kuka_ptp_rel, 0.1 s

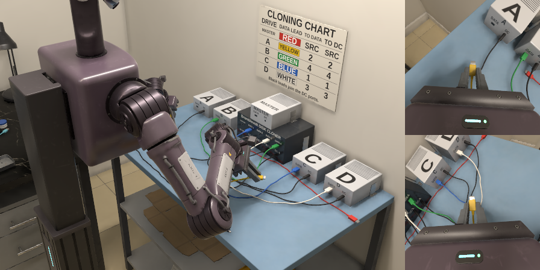R joints 10 39 -37 119 -26 -89 121, 476 -209 96, 53 -32 -78, -72 -65 -22, 15. L joints -5 27 4 107 -27 -69 72, 520 368 66, 50 25 -83, 58 -80 11, 15. Torso joints 792. Base. Camera -398 -1091 995, 51 69 -52, 80 -60 -1

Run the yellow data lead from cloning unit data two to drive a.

R: PTP_REL {A1 2.19, A2 -4.22, A3 0.33, A4 -3.00, A5 -2.17, A6 -0.08, A7 -4.10}
R: GRIP(0.0)
L: PTP_REL {A1 6.58, A2 -0.45, A3 2.21, A4 -7.08, A5 -7.80, A6 1.06, A7 -3.59}
L: GRIP(0.0)
